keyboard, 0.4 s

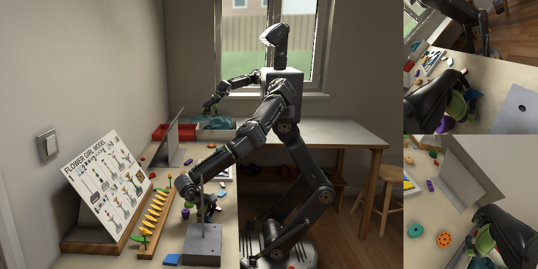R 41 472 1777, -1 100 0, -98 -1 -22, 21, tips 16 21 107, 17 72 108, 6 43 74, -10 40 66, -22 39 60. L 5 668 958, 0 100 0, -57 0 -82, 20, tips 16 -22 106, 17 -71 108, 7 -44 74, -10 -40 66, -22 -39 60. Base. Camera 1438, -1 31 95, 100 2 0

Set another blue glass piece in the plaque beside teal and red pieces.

L> x6 thumb 0 -3 0 index 1 6 0
